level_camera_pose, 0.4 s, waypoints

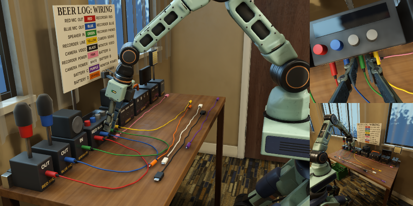R -177 414 1057, -32 94 12, 36 0 93, 22. Base. Camera 480, -1 30 95, 100 3 0
R456603514468594512536500593022 B500500500

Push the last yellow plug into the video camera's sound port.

R457601514468594513538500593022
